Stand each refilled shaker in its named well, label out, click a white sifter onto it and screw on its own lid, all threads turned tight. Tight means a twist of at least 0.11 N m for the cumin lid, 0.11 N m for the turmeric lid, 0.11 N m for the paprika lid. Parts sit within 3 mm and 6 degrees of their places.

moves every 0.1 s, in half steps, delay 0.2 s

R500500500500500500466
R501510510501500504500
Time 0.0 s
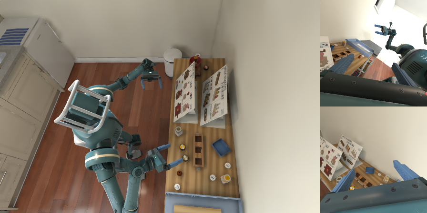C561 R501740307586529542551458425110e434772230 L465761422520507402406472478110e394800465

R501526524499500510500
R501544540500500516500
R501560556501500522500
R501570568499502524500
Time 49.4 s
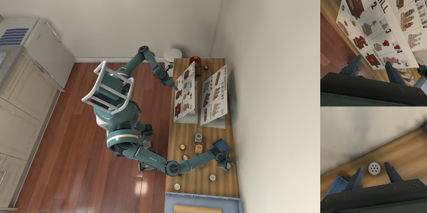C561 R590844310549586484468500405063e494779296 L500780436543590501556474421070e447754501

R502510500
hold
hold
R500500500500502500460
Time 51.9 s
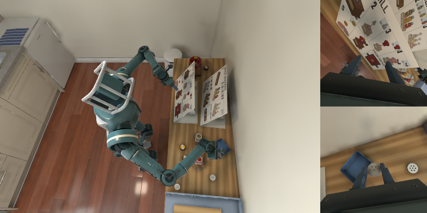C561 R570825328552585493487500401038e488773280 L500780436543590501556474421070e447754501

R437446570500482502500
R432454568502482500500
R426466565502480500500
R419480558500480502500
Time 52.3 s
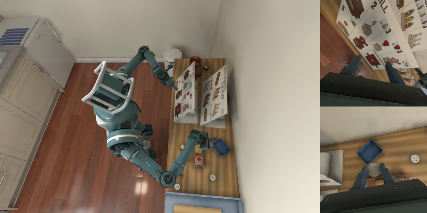C561 R556813343552585501501500400038e488770279 L500781436543590501556474421070e447754501

R413496551500482502500e497500496
R416512543500484502500e495506497
R438522529500488502500e495510497
R464526516500490502500
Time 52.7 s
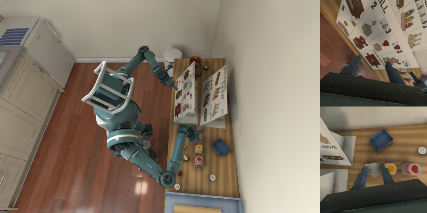C561 R540811353551585507513500401038e487770278 L500780436543590501556474421070e447754501

R483518509
hold
hold
hold
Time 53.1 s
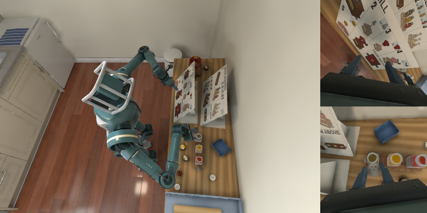C561 R533815356550586510519500402038e486772278 L500780436543590501556474421070e447754501

R523502504
R546506508500500498500
R550510510
R542514509
R525516506
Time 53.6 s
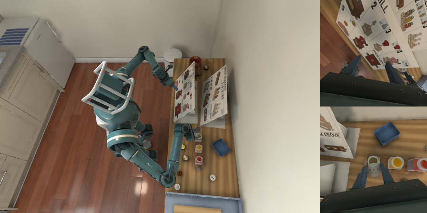C561 R538816357550586510519500402038e488772280 L500780436543590501556474421070e447754501

R509520503
R500520500
R498520500
R498526500
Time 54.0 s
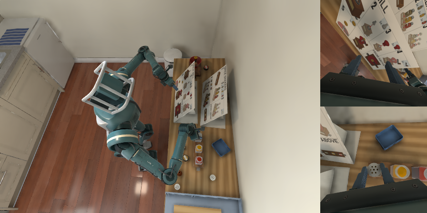C561 R544819358551586510519500402038e489774283 L500780436543590501556474421070e447754501

R498530500
R498532500
hold
hold
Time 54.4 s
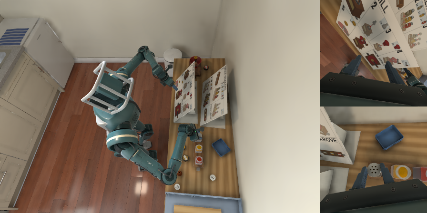C561 R544821358552585510519500402038e489775283 L500780436543590501556474421070e447754501

R500514500
R500504500499500504517
R500502500
R500500500
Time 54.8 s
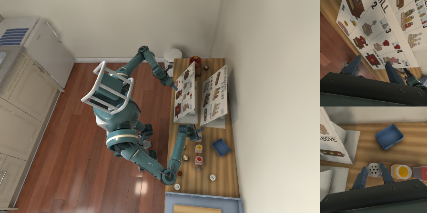C561 R544821358552585510519500402038e489775283 L500781436543590501556474421070e447754501

hold
R500494500500500500510
R493478497500504502500
R482458491500510502500
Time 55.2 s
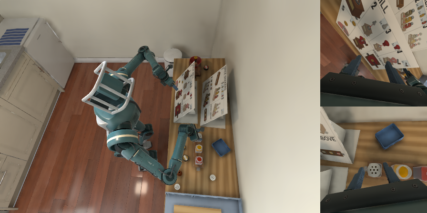C561 R544821358551585510519500402055e489775283 L500780436543590501556474421070e447754501

R462454466500524502500e495474483
R443458439500538502500e482476467
R434470420501546504500
R432482410501550504500
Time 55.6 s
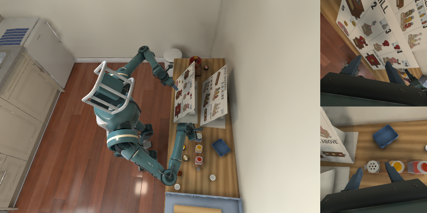C561 R538813353551586503506500400065e487771279 L500780437543590501556474421070e447754501

R437498403499552504500
R447514400499550506500
R454528396501550506500
R460536395503550504500
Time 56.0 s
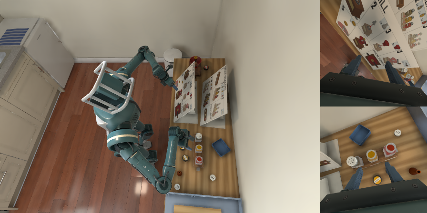C561 R524810334547587486470500404065e478769268 L500780436543590501556474421070e447754501

R460540397503550504500
R461540401503550504500
R459542401503550504500
R457542402503550504500
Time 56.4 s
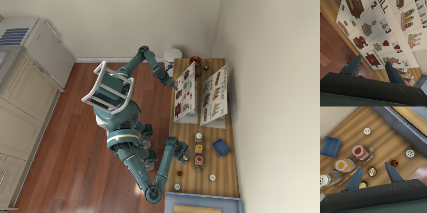C561 R515818311536589472437501422065e464765257 L500780436543590501556474421070e447754501

R453544404503548504500
R454546406503548504500
R460552418503546504500
R466558431502544502500
